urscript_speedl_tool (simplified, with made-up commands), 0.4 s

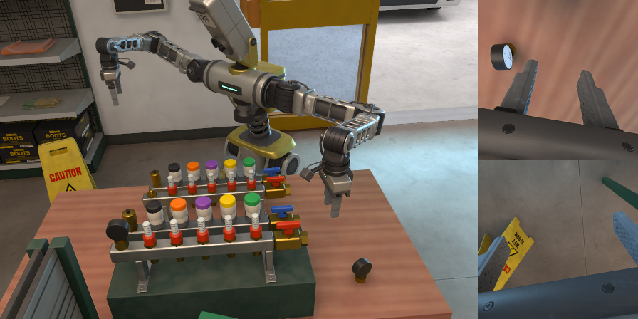R -532 661 1543, 0 100 0, 13 0 -99, 110. L 214 717 859, 0 100 0, -15 0 99, 43. Base. Camera 1759, -3 54 84, 100 5 0

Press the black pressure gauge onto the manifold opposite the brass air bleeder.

right: speedl(in_tool([0.000, 0.000, 0.000, 0.00, 0.00, 0.00]), a=5)
right: rq_move(0)
left: speedl(in_tool([-0.116, -0.168, 0.091, -0.01, 0.00, -0.46]), a=5)
left: rq_move(155)
set_base([0.000, 0.000, 0.000])
